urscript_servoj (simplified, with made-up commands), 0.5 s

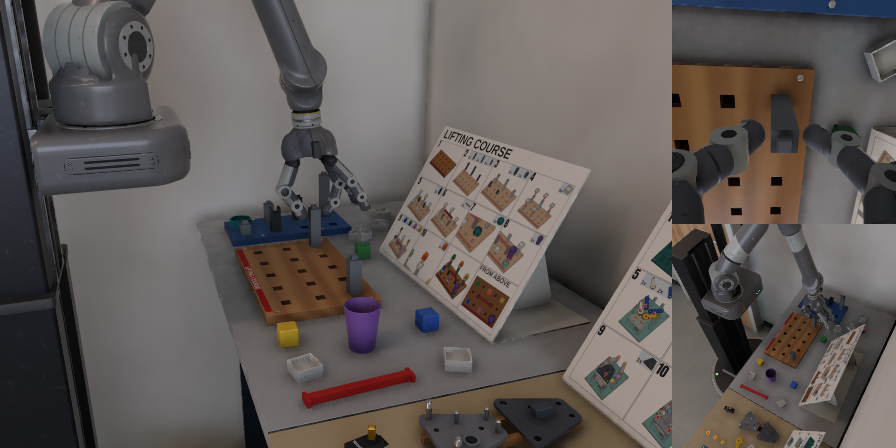R joints -50 37 -21 126 29 21 -3, 433 218 904, 6 0 -100, 100 -1 6, 31, tips 0 -28 175, 30 103 172, 0 26 178, -30 103 172. Torso joints 860. Base. Camera 91 -952 1282, 30 90 -32, 95 -32 -1
servoj([-0.8810, 0.6478, -0.3647, 2.2053, 0.5066, 0.3729, -0.0602])
rq_move(203)
set_thumb([0.000, -0.028, 0.175])
set_index([0.030, 0.103, 0.172])
set_middle([0.000, 0.026, 0.178])
set_ring([-0.030, 0.103, 0.172])
set_torso([0.860])
set_base([0.000, 0.000, 0.0000])

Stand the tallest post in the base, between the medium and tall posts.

servoj([-0.9753, 0.6008, -0.4516, 2.1722, 0.4176, 0.4861, -0.0045])
rq_move(196)
set_thumb([0.000, -0.030, 0.175])
set_index([0.030, 0.124, 0.158])
set_middle([0.000, 0.028, 0.178])
set_ring([-0.030, 0.124, 0.157])
set_base([0.000, 0.000, -0.0003])
